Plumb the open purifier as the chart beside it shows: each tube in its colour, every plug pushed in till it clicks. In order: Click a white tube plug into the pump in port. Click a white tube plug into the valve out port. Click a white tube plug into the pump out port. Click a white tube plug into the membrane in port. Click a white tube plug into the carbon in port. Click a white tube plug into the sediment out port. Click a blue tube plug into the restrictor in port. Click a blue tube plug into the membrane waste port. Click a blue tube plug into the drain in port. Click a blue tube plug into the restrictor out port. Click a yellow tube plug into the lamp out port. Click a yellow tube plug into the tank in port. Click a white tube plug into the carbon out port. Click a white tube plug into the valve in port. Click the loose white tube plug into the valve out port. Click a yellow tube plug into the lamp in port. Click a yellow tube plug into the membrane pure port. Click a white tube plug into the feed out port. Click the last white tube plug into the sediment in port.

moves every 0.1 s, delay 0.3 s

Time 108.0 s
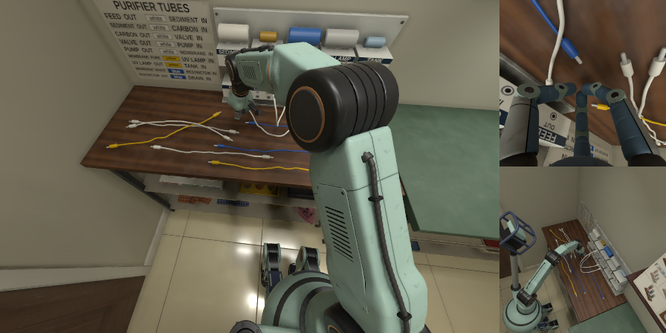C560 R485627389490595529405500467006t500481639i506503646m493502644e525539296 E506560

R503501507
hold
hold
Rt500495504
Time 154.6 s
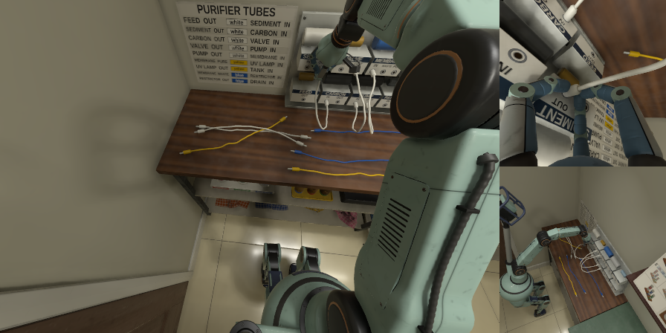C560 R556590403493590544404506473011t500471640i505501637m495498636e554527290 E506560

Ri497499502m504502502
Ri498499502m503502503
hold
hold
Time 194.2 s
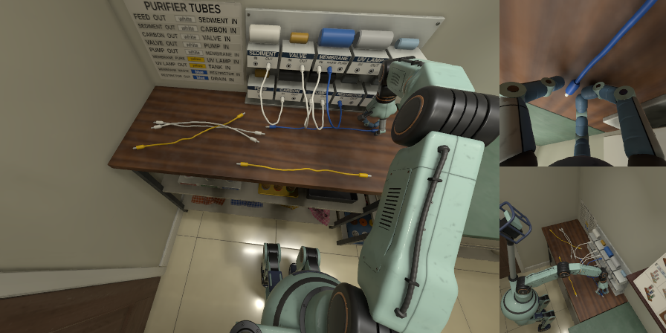C560 R628637379531595497507500600018t500463640i507503635m494501634e578552303 E506560

R500508501t500505498i498499498
R500507500
Rt500503499
hold
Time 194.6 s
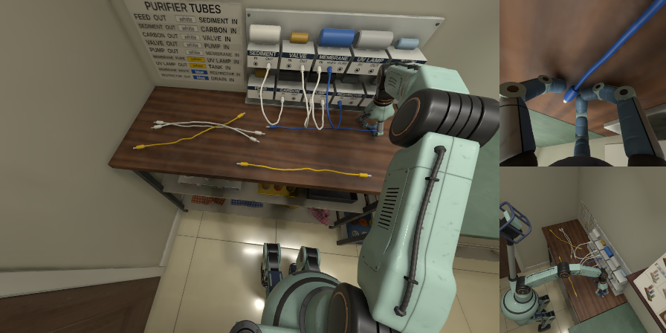C560 R628639379531595498507500600015t500467634i505502634m493501633e578553304 E506560

Rt500501500
hold
Rt500498501i499501499m502502499
Rt500503500i491496493m510497493
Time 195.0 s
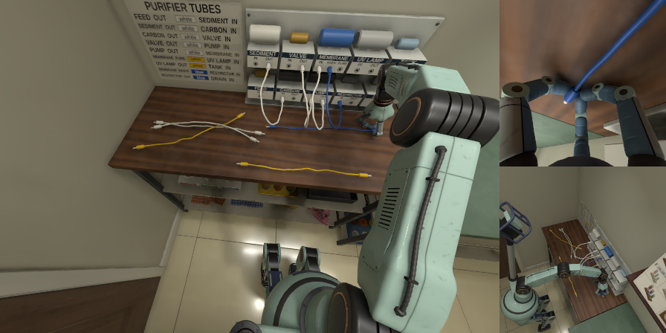C560 R628639379531595498507499600012t500471632i505502633m493501633e578553304 E506560

Rt500510495i484491484m518493484
Rt500516492i479488477m522490478
hold
Rt500511495i480490478m522491479
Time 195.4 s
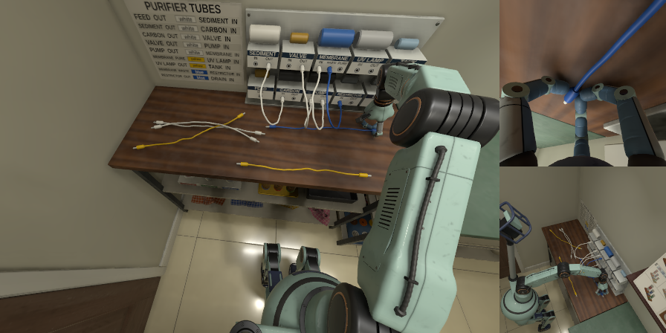C560 R628639379531595498507499600011t500471633i504502632m493501632e578553304 E506560

Rt500510496i479490478m523491479
hold
R501499495
R500486490499499499500
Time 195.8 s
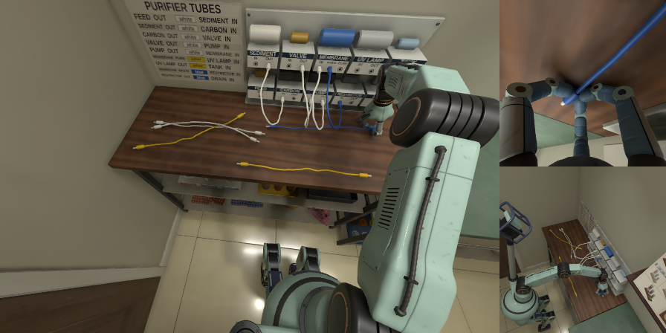C560 R628639380531595498508499600007t500476630i503500631m493500631e578553304 E506560

R499478481499497499500
R496482468500495499500t500508496i481491480m521492481
R495490460500494500500t500505498i484493486m518494486
R495493456499494500500t500506498i483492485m518494485
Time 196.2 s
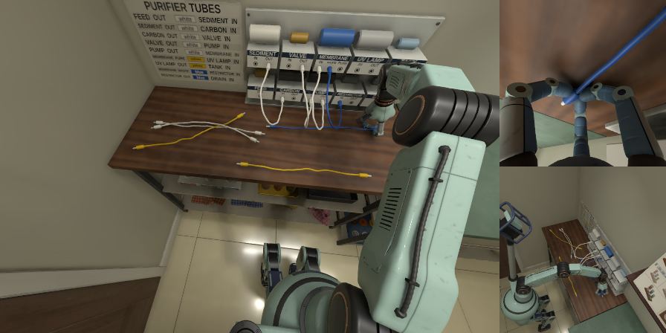C560 R628637377531595498507500600007t500476631i504500632m494499632e577550302 E506560

R495495454499494500500t500508497i481491482m520493482
R494495453499494500500t500510496i480490479m522492480
R494495451499493500500t500511495i479490478m523491478
R494495448500492500500
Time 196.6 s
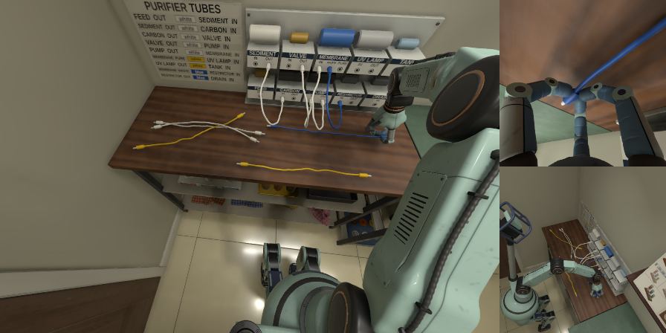C560 R626631361532595501499500600008t500475631i504500632m494499632e574533291 E506560

R494495450500488500500
R494495455499481500500t500509496i480491480m521492481
R495496467499476500500t500510495i479491479m522492479
R496497480499473500500i479490477m523491478
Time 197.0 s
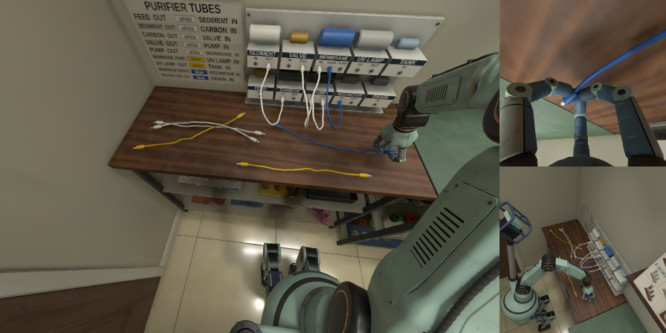C560 R624629340532595505488499599007t500475631i504500632m494499632e570519276 E506560

R497498491499474500500t500511495
R498498498499475500500
R499499502499476500500
R499500505499477500500t500507497i482492483m520493483
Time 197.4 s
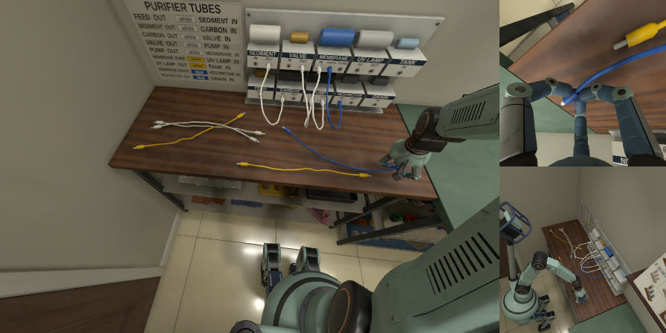C560 R622628326529594515456500590007t500475631i504500632m494499632e565511264 E506560

R500500513500476500500t500505498i484493485m518494486
R502500525500474500500
R504500538500474500500
R505501549500476500500t500507497i483493484m519494484
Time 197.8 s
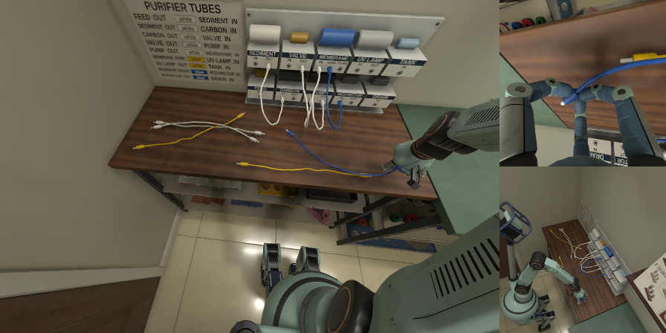C560 R621627326523595523427501568007t500475631i504500632m494499632e566510262 E506560

R505501554500479500500
R505501556501479500500t500509496i481492481m520493482
R506501555501480500500t500510495i479491479m522492479
R506502555501481500500t500511494i478490477m523491478
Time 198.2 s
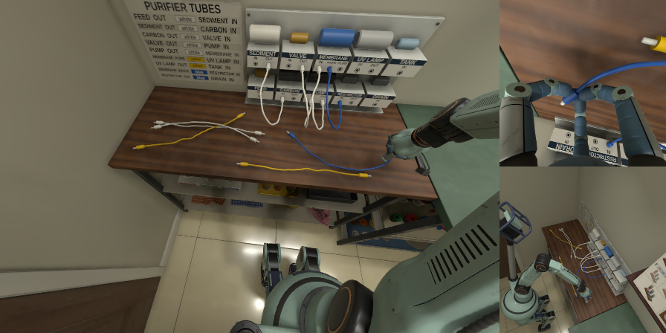C560 R622627341513595530407501538008t500475631i504500632m494499632e571515269 E506560

R506503554501482500500t500511495
R506503552501484500500
R506502545501488499500
R505501538501493499500
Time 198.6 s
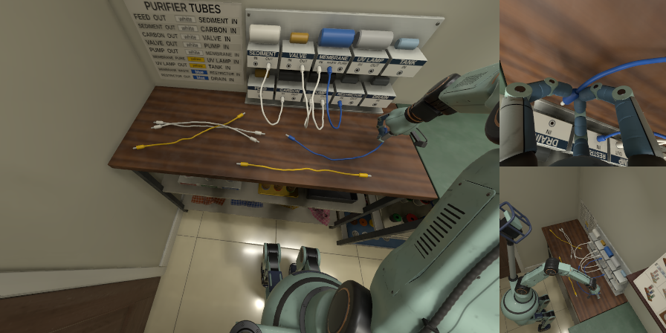C560 R624628365504595532400501509007t500475631i504500632m494499632e579527282 E506560

R503501527501497500500
hold
R501500502t500509496i480491480m522492481
Rt500505498i484493485m518495486
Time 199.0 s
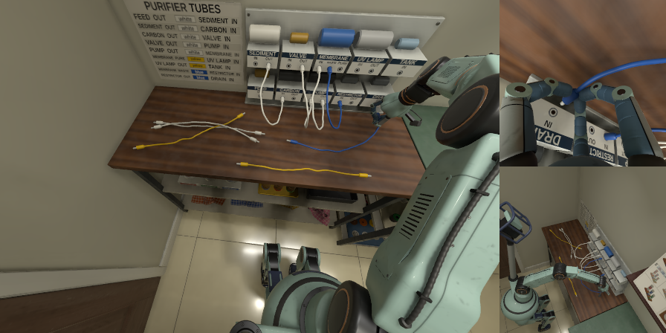C560 R626629385498595532400501490007t500475631i504500632m494499632e585542294 E506560

R500500500
R500499501501500500500
R501497503
R502496503501500500500
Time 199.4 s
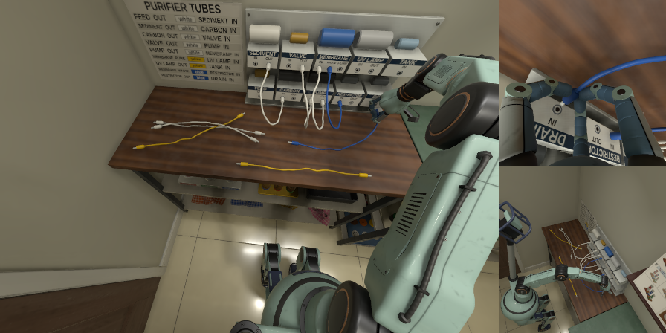C560 R626629388498594533401501489008t500475631i504500632m494499632e586545296 E506560

R501496503
R501496504501499500500
R500499505
R499502505
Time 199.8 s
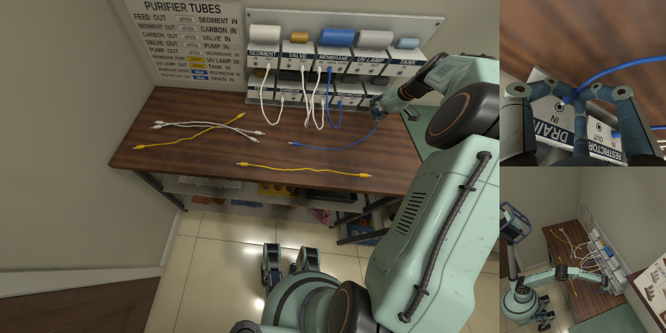C560 R626628389497594534401501490008t500475631i504499632m494499632e586546296 E506560

R498502505
R499501505
R500501505
R501500506
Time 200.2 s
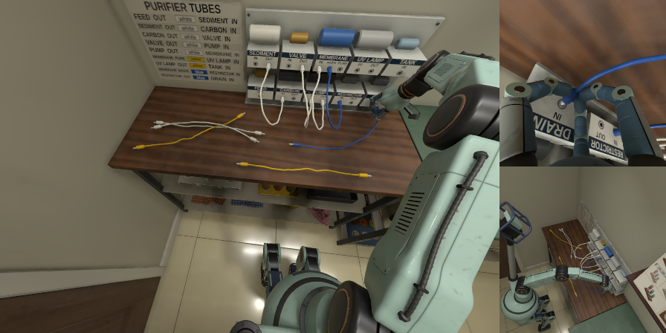C560 R626627391497594534401501489008t500475631i504499632m494499632e586547297 E506560

Rt500508496i482492482m519493483
Rt500510496i480491480m521492481
R500500501t500511494i478490477m523491478
hold
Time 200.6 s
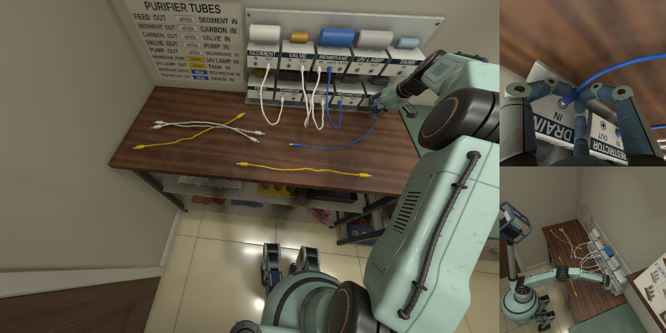C560 R626628393497594534401501489008t500475631i504500632m494499632e586549298 E506560

hold
Rt500511495
hold
hold
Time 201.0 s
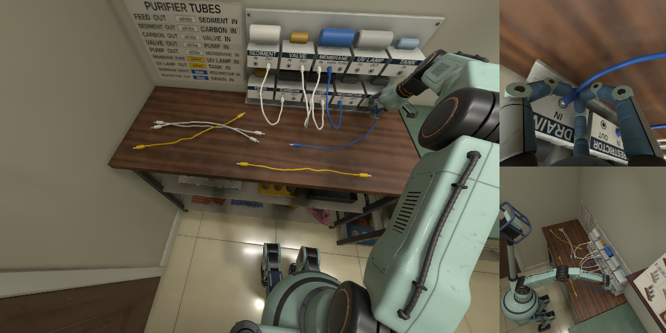C560 R626628393497594535401501489008t500475630i504499632m494499632e586549298 E506560

hold
R499500502
R498499503501499500500
R498498504502498500500
R497498504503497500500
R497498505504496499500
R498498506505495499500
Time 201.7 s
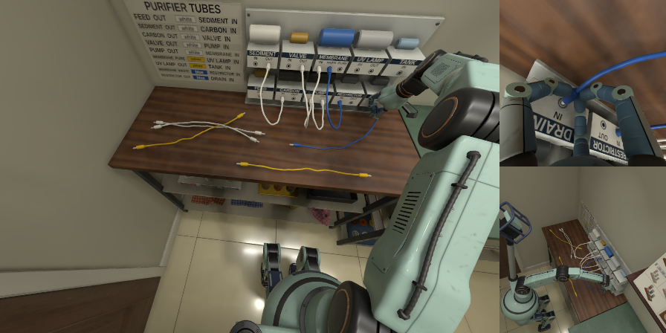C560 R626628393497594535401501489008t500475631i504499632m494498632e586549298 E506560

R498499506506493498500t500512494m523492478
R498499507508491498500t500512493
R498499509507492498500i478491478
R497499511
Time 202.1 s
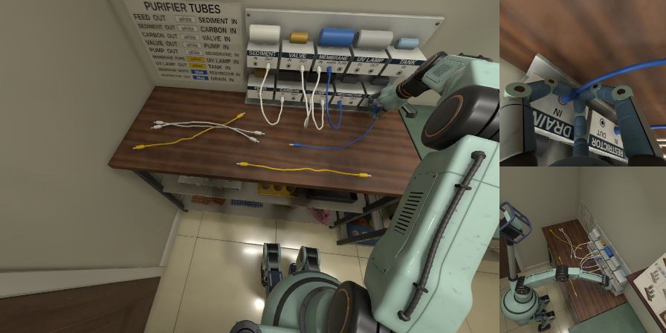C560 R625627394496592539401502484008t500474631i504499632m494498632e586547297 E506560

R497499513
R497499514
R498499513
hold
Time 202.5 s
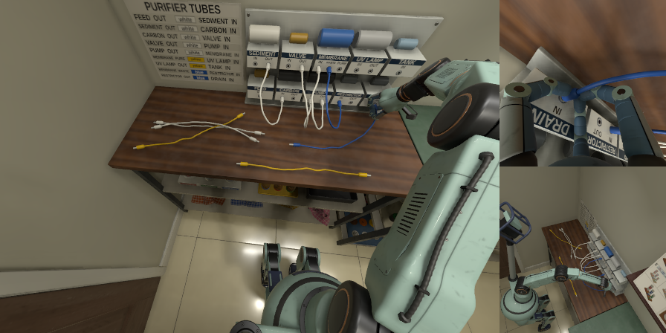C560 R626627396494589546403506477008t500474631i505499632m495498631e586546296 E506560

R497500507
R496500505
R496500503
hold
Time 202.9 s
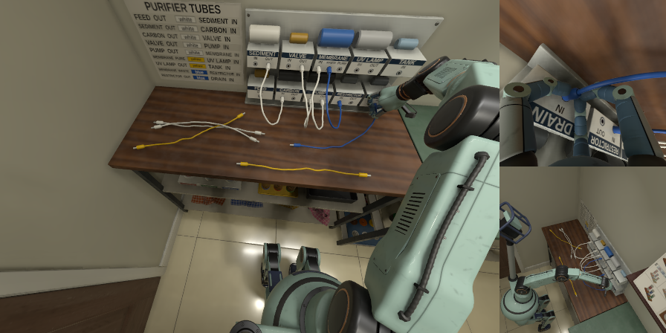C560 R626627397494588546403506477009t500474632i505499632m495498631e587547297 E506560

hold
hold
Rt500503504i490498500m510499500
Rt500502509
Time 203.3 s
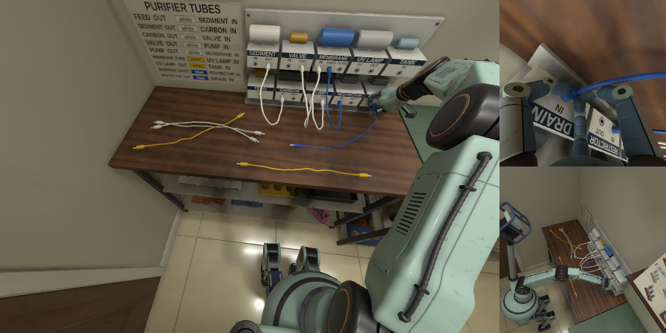C560 R626627396494588547403506476009t500473632i505499631m495498631e586546296 E506560

Rt500506508i491499500m509500500
Rt500508506i493499501m507501501
Rt500511501i494500502m511501500
Rt500508496i494500501m512504499
Rt500504496i496501502m513506499
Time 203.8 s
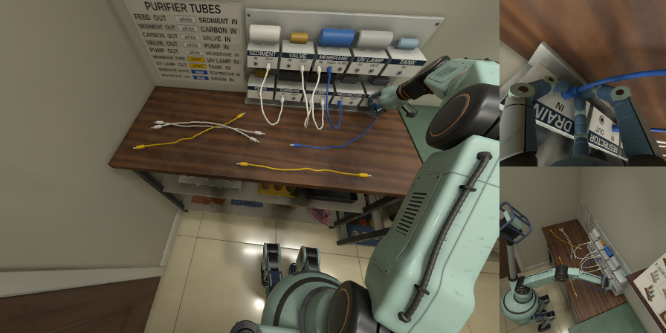C560 R625627397494588547403506476011t500471640i506500638m495498637e586546296 E506560

Ri496501501m506503501
Rm500500502
Rm498498501
Rm498499500
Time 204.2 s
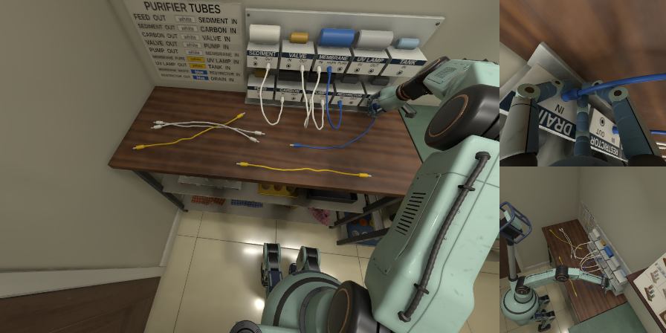C560 R625627397494588546403506476009t500476642i509502645m498503642e586547296 E506560

Rm500499500
R497497499
R497489493500500499500m502499499
R496481485499501498500
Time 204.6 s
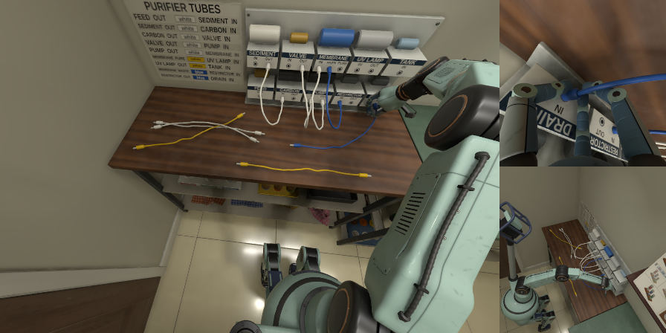C560 R625627397494588546403506476010t500475641i508503646m495503645e586547296 E506560

R495478477497503496500m502500499
R494480471496504494500
R495486468495504493500
R496488466494504493500
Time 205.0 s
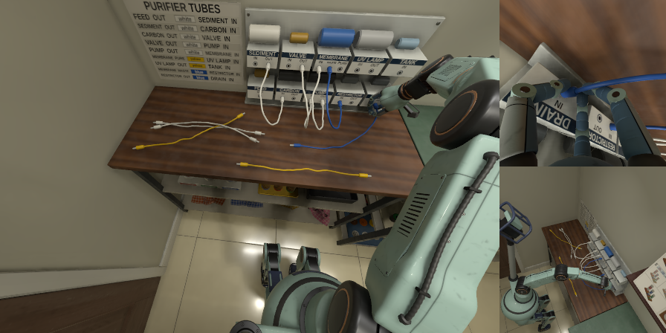C560 R625624394495589546403507476013t500471643i508503646m495502645e585543294 E506560

R495487463494505492500
R494486459495504490500
R490487457496502488500
R483488457497501485500
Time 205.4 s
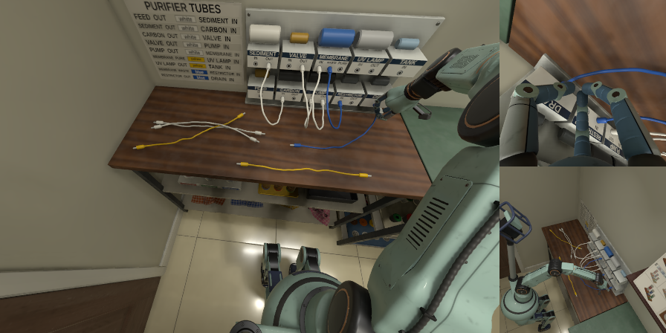C560 R624618380506591540403515481008t500479639i507503646m494502645e578529285 E506560

R472494466499496484500
R463499476501491483500
R459502483504487485500
R459503486507485490500
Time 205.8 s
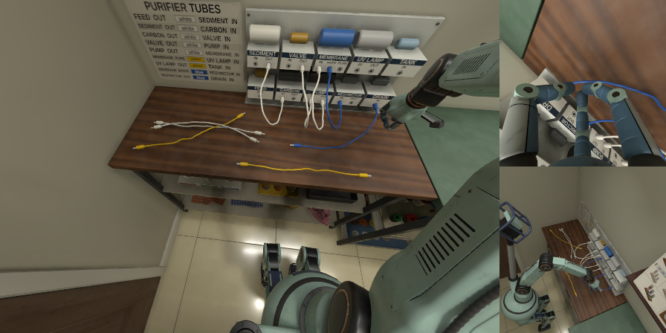C560 R620612362524590536406531484008t500479639i507503646m494502645e567516272 E506560

R463503488506486495500
R470502491505487498500
R473503492505488500500
R466504489505485503500
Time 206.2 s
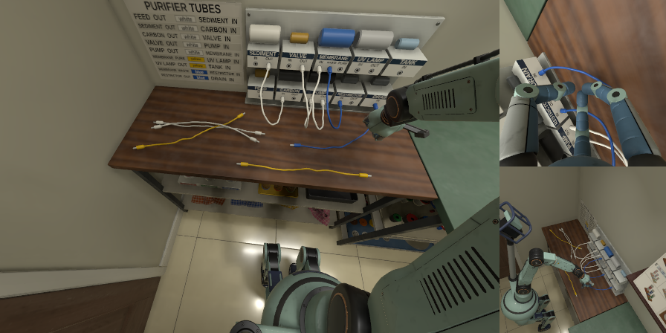C560 R604612354535581547419551472008t500479639i507503646m494502645e558508260 E506560

R457505485505482506500
R458504485504482508500
R465504488500484508500
R468505489498485509500
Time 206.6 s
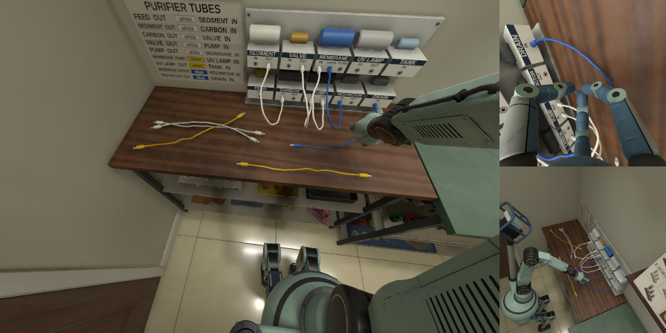C560 R590613350524577559426554460008t500479639i507503646m494502645e554505252 E506560

R465504488495484510500
R461503486492482510500
R458503485488479509500
R459503486484478508500
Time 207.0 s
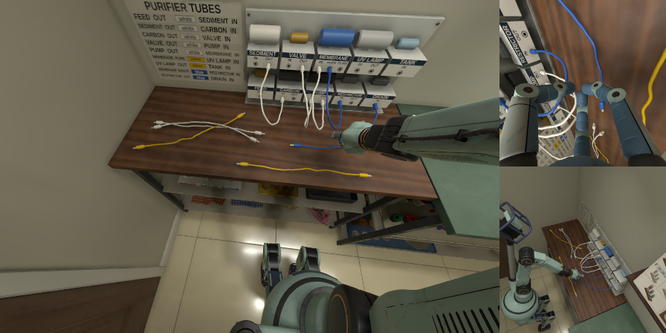C560 R573614344500577564432547444008t500479639i507503646m494502645e552503246 E506560

R463505488481479504500
R468509492480479500500
R479520504480483498500
R492529516482489497500
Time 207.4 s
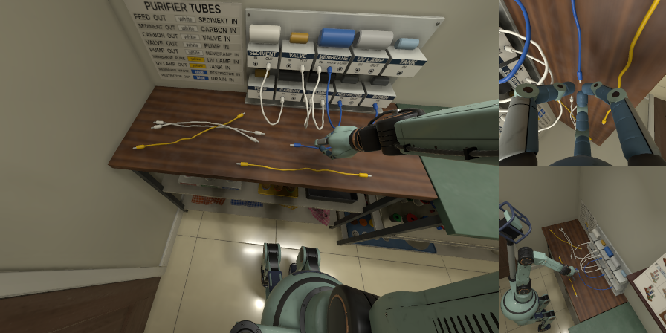C560 R554615337474585546447527420008t500479639i507503646m494502645e552503247 E506560

R500526527489494497500
R502517531
R502507520500499500500
R501502507
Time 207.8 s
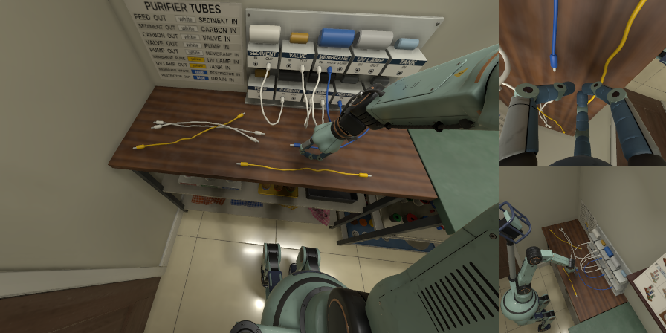C560 R545623336469594513468503405008t500479639i507503646m494502645e554509262 E506560

hold
R500500500
Rt500496503
Rt500486507
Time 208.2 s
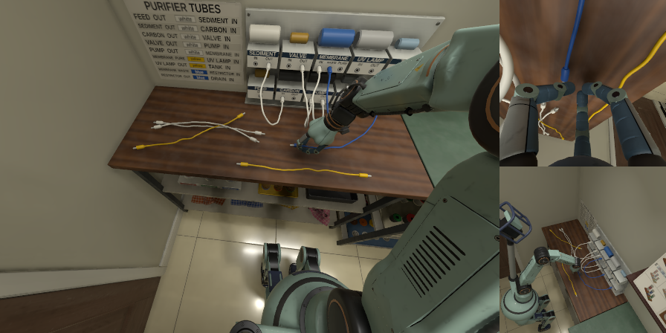C560 R546628344470595509471499404008t500479639i507503646m494502645e555514272 E506560

Rt500485506
Rt500489504
hold
hold
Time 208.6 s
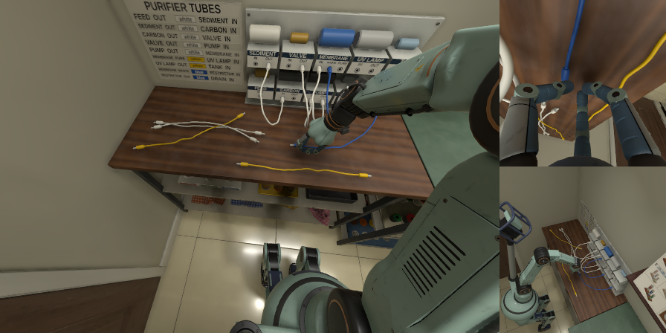C560 R546628344470595509471500404011t500474643i507503646m494502645e555514272 E506560

hold
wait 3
R499511509500498500500t500498494i496499487m502500488
R497522517500496500500
R497523516500496500500t500499495m502500490
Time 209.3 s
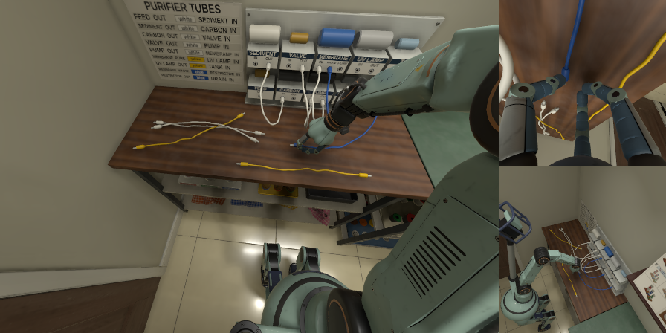C560 R546628344470595509471500404018t500463647i507503646m494502645e555514272 E506560

R499517509501497500500t500503494i493498495m506498495
R500513503t500504495
R500511500t500503495
R500509500t500503497
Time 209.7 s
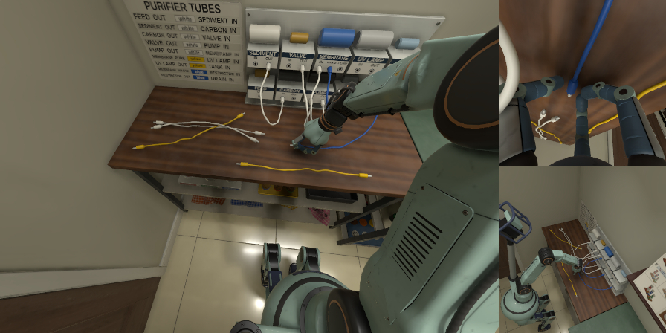C560 R545636350469595507475500403018t500462641i507502635m494502635e556519279 E506560

R500508499t500503497
R499508500499500500500t500504498
Rt500504498
hold
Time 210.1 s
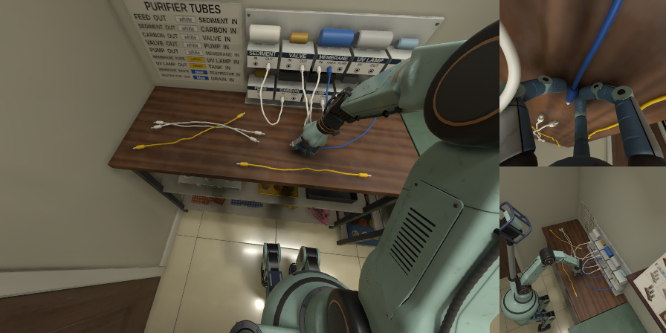C560 R545639351469595508476501403014t500467634i504500634m494499634e556520282 E506560

Rt500502500
Rt500500501i492498495m509500495
Rt500508498i484494486m517495487
Rt500515493i477490476m524491477
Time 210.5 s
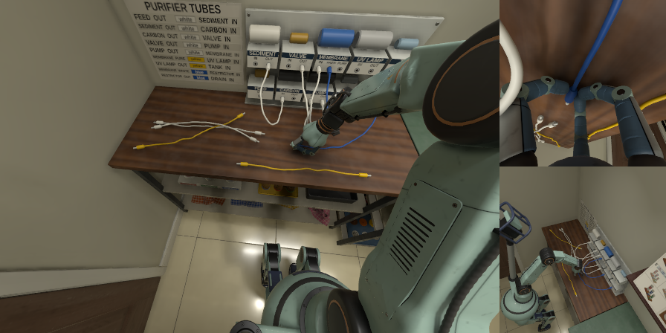C560 R545639350470595508476501403011t500470632i504500634m493499634e556521282 E506560

Rt500516492i476489474m525490475
Rt500512493i477490475m525491476
Rt500512494m525490476
Ri477490475
